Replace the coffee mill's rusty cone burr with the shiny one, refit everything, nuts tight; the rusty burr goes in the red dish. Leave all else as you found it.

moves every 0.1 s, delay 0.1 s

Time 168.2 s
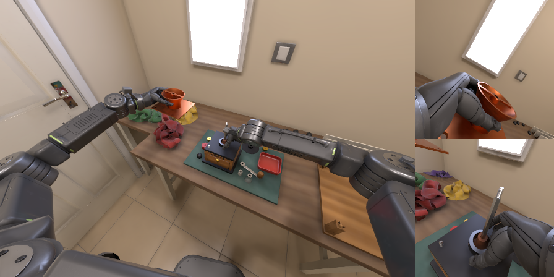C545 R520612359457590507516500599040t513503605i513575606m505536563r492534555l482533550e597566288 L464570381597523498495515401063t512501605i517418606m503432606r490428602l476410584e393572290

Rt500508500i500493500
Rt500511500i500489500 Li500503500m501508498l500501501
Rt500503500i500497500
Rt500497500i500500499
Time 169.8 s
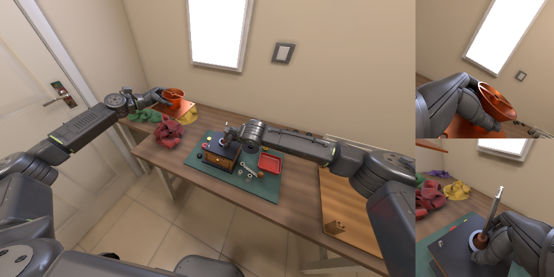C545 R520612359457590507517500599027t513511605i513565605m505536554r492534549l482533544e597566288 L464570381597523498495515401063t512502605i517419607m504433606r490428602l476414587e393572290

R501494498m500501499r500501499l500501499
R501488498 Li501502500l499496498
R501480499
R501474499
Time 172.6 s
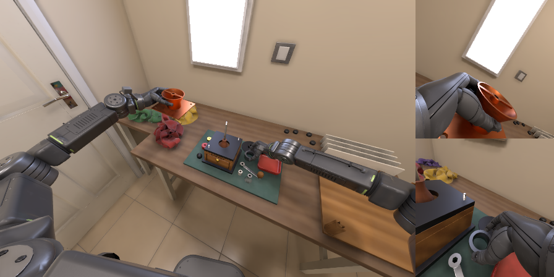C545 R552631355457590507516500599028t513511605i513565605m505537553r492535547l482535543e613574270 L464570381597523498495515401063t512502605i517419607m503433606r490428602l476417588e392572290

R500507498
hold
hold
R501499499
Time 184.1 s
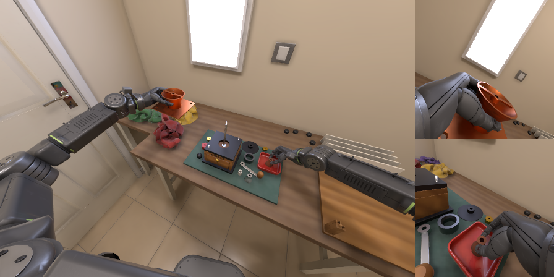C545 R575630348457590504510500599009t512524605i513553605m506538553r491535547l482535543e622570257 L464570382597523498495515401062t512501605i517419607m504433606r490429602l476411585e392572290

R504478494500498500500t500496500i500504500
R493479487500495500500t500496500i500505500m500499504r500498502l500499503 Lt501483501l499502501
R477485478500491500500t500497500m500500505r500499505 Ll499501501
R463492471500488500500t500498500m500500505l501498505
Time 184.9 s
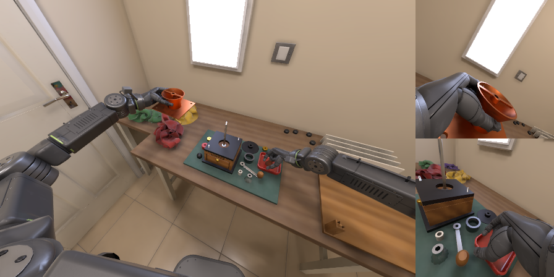C545 R560623335457590497493500600017t513519605i513560605m506537561r491534553l482533549e624568253 L464570382597523498495515401062t511501605i517419607m504433607r490429602l476416588e392572290

R473500481500492501500l500500501
R479500485500494500500r500499501
R486500489500496500500
R492499493500497500500
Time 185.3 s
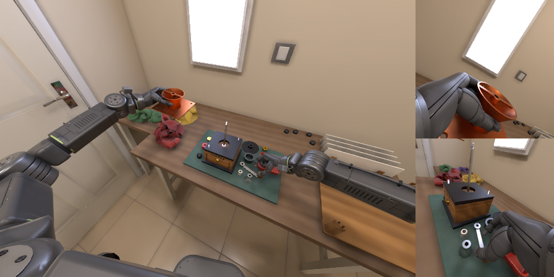C545 R551623329457590493483500599016t513519605i513560605m505536562r491534555l482533550e624569254 L464570382597523498495515401062t511501605i517419607m504433607r490429602l476416588e393572290

Lt503483501l499499499
hold
Ll499497498
Ll499493496
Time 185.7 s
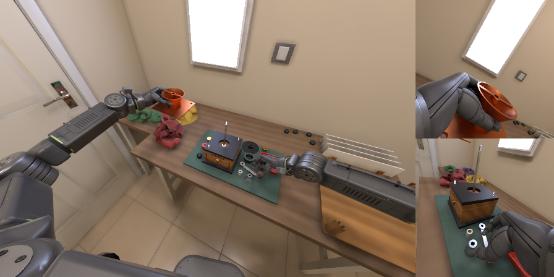C545 R550623328457590492482500598016t513519605i513560605m505536562r491533555l482533550e624569254 L464570382597523498495515401063t512501605i517419607m504433607r490429602l476415587e392572290

R500501499
R497506499e498500505
R494511499 Ll500502501
R492516499
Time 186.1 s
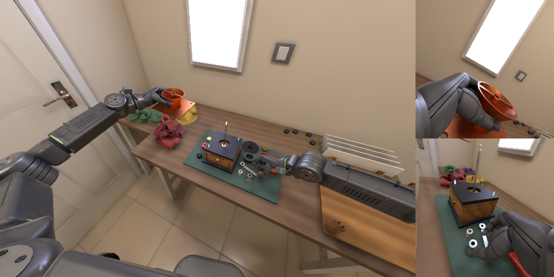C545 R549624328457590492481500598016t513519605i513560605m505536562r491533555l482533550e623569255 L464570382597523498495515401063t512501605i517419607m504433607r490429602l475409584e392572290

R491519499
R492517498500499500500
R494511498 Lm500508498l499499499
R497506498
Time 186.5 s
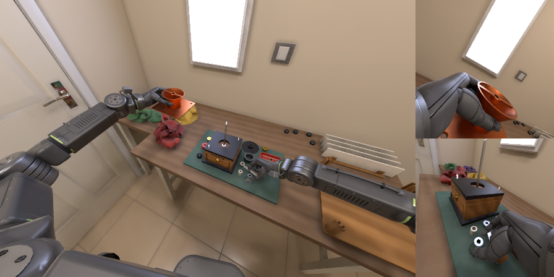C545 R546630328457590492481500598016t513519605i513560605m505536562r491533555l482533550e621573257 L464570382597523498495515401062t512501605i517419607m504433607r490429602l476412585e392572290

hold
hold
Rt500503500i500497500 Ll500501501
Rt500509500i500491500
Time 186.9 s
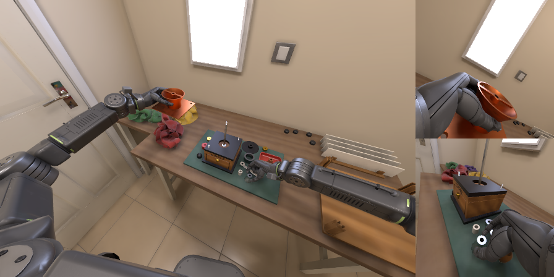C545 R546632328457590492481500598016t513519605i513559605m505536562r491533555l482533550e621573257 L464570382597523498495515401062t512501605i517419607m503433606r490429602l476411584e392572290

Rt500503500i500497500
Rt501508498i501493498m500500499r500500499l500500499
Rt500503500i500496500m500501501r500501500l501500500
Rt500504500
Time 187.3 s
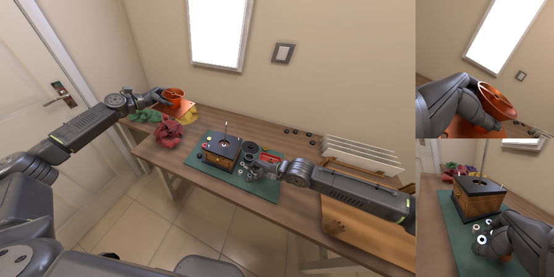C545 R546632328457590492481500598006t513526604i513553605m505536562r492534555l482533550e621573257 L464570382597523498495515401062t512501605i517419607m503433606r490429602l476412585e392572290

Rt500503499i500497499
Rt501509497i501492496m500500498r500500498l500500498
Rt501513495i502487494
Ri502488496m500500497r500500498 Lt501484501
Rt501513496i502488496m500500497r500500498l501500498
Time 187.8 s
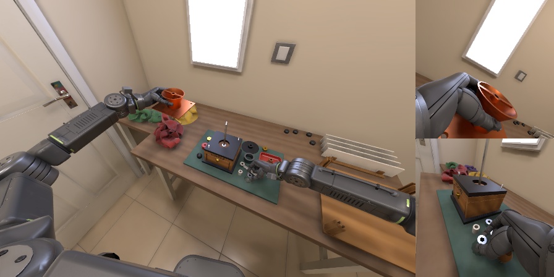C545 R546632328457590492481500598005t513527604i513551604m505537561r492534553l482533548e621573257 L464570382597523498495515401062t512501605i517419607m503433606r490429602l476412585e392572290

Rr500500498
Ri502487496m500500497r500500498l501500498
Rr500500498l500500498
hold
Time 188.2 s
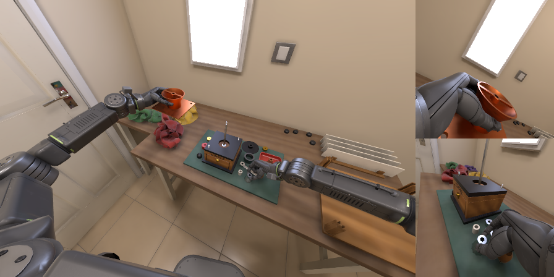C545 R546632328457590492481500598005t513527604i513552605m505537557r492534551l483533546e621573257 L464570382597523498495515401062t512501605i517419607m503433606r490429602l476412585e392572290

Rm500500498r500500498l500500498 Lt501484501l500501501
R500498499
R500494499
R500489499m500500498r500501498l500501499 Ll500503502
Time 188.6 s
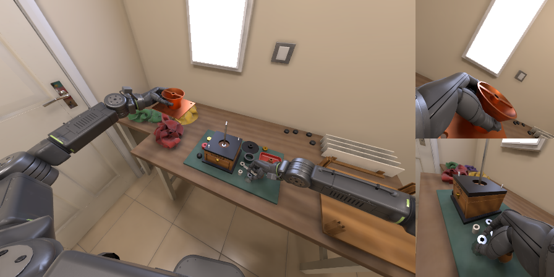C545 R546631328457590492481500598005t513527604i513552605m505537555r492534549l482533544e621573257 L464570382597523498495515401062t512501605i517419607m503433606r490429602l476412586e392572290

R501481498
R501474498 Ll500503502
R500466499500501500500
R500458500 Lm500509498l500503501
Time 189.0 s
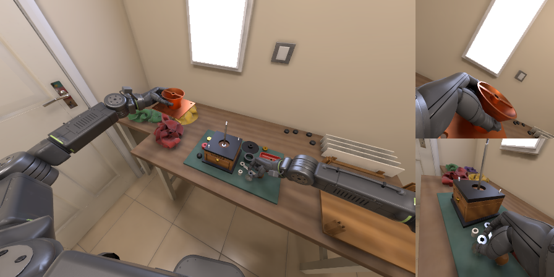C545 R546625328457590492481500598005t513527604i513552605m505537554r492535548l482534543e622570257 L464570382597523498495515401062t512501605i517419607m503433606r490429602l476415587e392572290

R497449503
R494442506500501500500e500477509 Lt501483501l499500500
R490437510e497474515 Lt502483501i500502501m501509498l498493496
R488435513500502500500
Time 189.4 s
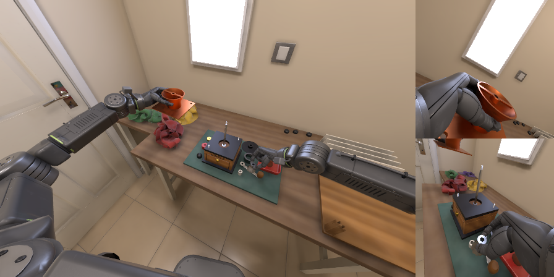C545 R545608330457590492482500598005t513527604i513552605m505537554r492535548l482534543e623562259 L464570382597523498495515401062t511500605i517418606m503433606r490429602l477417588e392572290

R487435515 Ll499496498
R486437516500502500500
R484444522 Lt502485501l500502501
R481453528500502501500 Ll500505503
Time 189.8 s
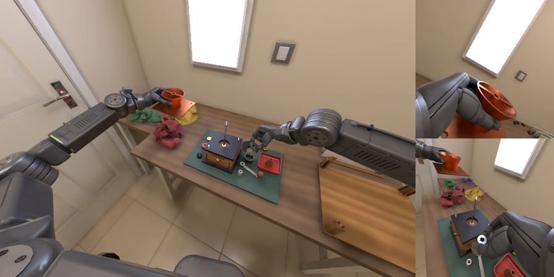C545 R540586335457590493484500599005t513527604i513552605m505537554r492535548l482534543e619554267 L464570382597523498495515401062t512499605i517419606m503432606r490429602l475411585e392572290

R479467534
R478479537 Lm501511497l500501500
R479488537501501500500 Ll500502501
R481493534e472493528 Lt500485500l500503502
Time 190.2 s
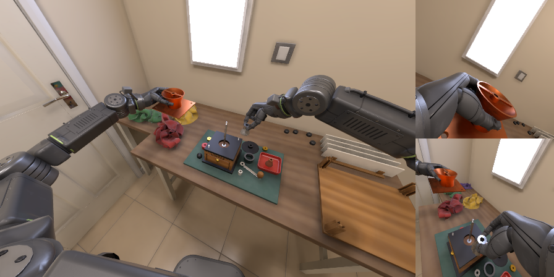C545 R533575347457590493486501599005t513527604i513552605m505537554r492535548l482534543e610551278 L464570382597523499495515401062t512500605i517419606m503432606r490429602l476416588e393572290

R485495528501502500500t502513496m500501499r499501499l500501499
R488496523
R491497517
R494498512 Lt501484501m500511498l499499500
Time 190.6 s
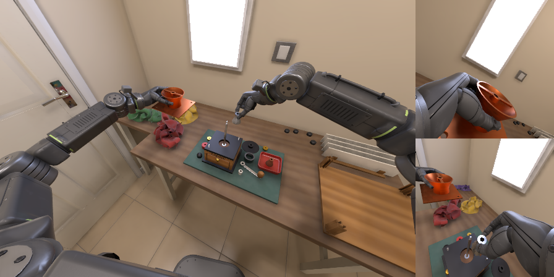C545 R527572357457590493487501599005t513527604i513552605m505538553r491535547l482535543e602548285 L464570381597523498495515401062t512500605i517419606m504432606r490429602l476418589e392572290

R497499506
R499499502
hold
hold
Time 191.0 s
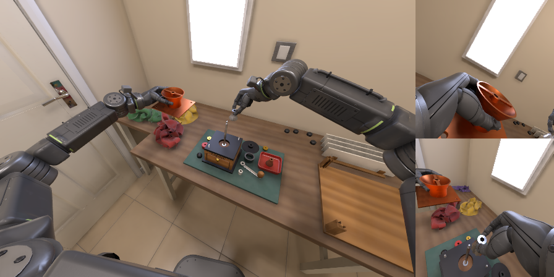C545 R526572360457590494487500599005t513527604i513552605m505538553r491535547l482535542e601548286 L464570381597523498495515401061t512499605i516419606m503432606r490429602l476418589e392572290

hold
hold
hold
R502500498
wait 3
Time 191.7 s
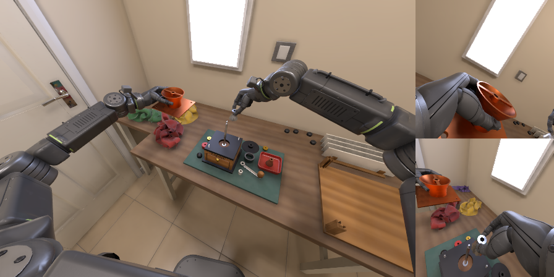C545 R526572360457590494487500599005t513527604i513552605m505538553r491535547l482535542e601548286 L464570381597523498495515401061t512499605i516419606m503432606r490429602l476418589e392572290

hold
R499499498500501500500 Li501503501
R496499498500502500500
R494499497
R493500497501502500500
R494500497501503500500
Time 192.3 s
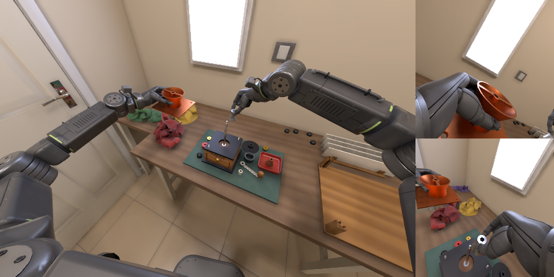C545 R524572360457590495489500599005t513527604i513552605m505538553r491535547l482535542e600548287 L464570381597523498495515401062t512500605i517418606m503432606r490429602l476418589e392572290

R494500498
R494500498500503500500
R494501497 Lm501510498l499498499
R494501497500503500500
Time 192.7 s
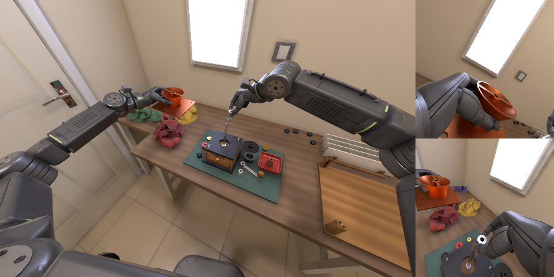C545 R522573360457590497492500600005t513527604i513552605m505538553r491535547l482535542e599548288 L464570382597523498495515401062t512500605i517418606m503432606r490429602l476418589e392572290

R495502497
R497504498
R499505498
R500505499
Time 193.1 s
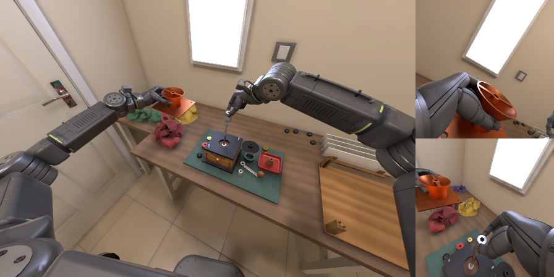C545 R520574359457590498494500600005t513527604i513552605m505538553r491535547l482535542e598548288 L464570382597523498495515401062t511500605i517418606m503432606r490429602l476417589e393572290

R501504499
R501505498
R501505498 Ll499498499
R501505498
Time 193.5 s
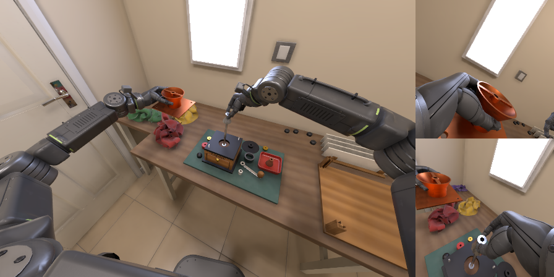C545 R520576359457590498494500600005t513527604i513552605m505538553r491535547l482535542e598549288 L464570381597523498495515401062t511500605i517418606m503432606r490429602l476417589e392572290

R501505499
R501506498 Lt502484501l499497499
R501506498
R501506498 Ll499497498
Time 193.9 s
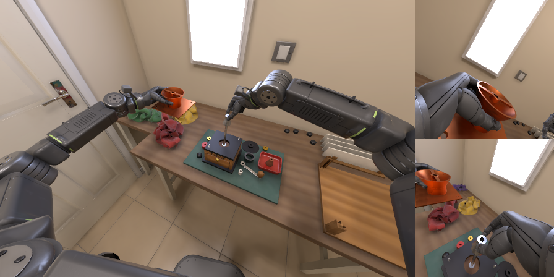C545 R520578359457590498494500600005t513527604i513552605m505538553r491535547l482535542e598550288 L464570382597523498495515401062t511500605i517418606m503432606r490429602l476415588e392572290

R501505498 Ll499494496
R501504498
R501503499
hold
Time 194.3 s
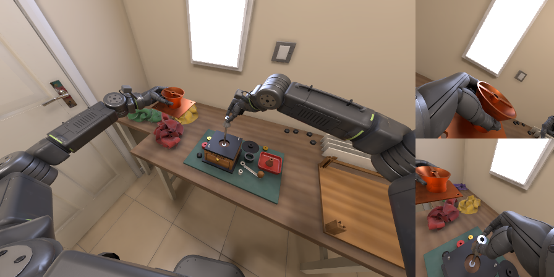C545 R520580359457590498494500600005t513527604i513552605m505538553r491535547l482535542e599551288 L464570381597523498495515401062t511500605i517418606m503432606r490429602l475410584e392572290

hold
hold
R501505498
R501511498
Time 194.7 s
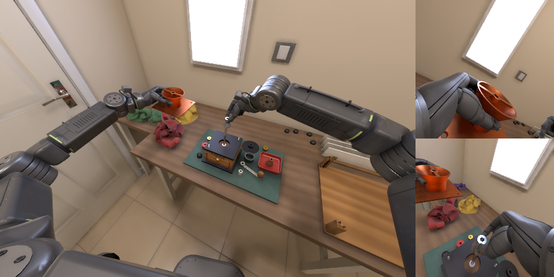C545 R520581359457590498494500600005t513527604i513552605m505538553r491535547l482535542e599552288 L464570381597523498495515401062t511500605i517418606m503432606r490429602l475409583e392572290

R501520498 Li501502501l500501501
R500526498e501511499
R500532498e499514500
R501536498e500516499 Lm500509498l500503502
